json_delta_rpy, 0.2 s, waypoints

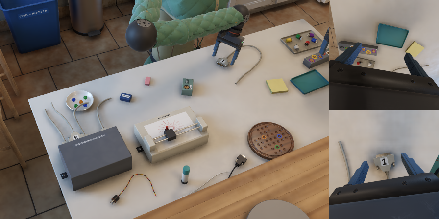R 504 -114 35, 16 -31 -94, -89 -46 0, 84. L 781 218 200, 0 0 -100, 0 -100 0, 110. Camera 1605 -1053 1283, -57 33 -75, 46 89 5

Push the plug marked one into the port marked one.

{"right": {"position": {"x": 0.4, "y": 0.4, "z": -15.4}, "rotation": {"roll": 0.4, "pitch": -0.2, "yaw": 0.5}}, "left": {"position": {"x": -0.1, "y": 0.0, "z": -0.2}, "rotation": {"roll": 0.0, "pitch": -0.1, "yaw": 0.0}}}
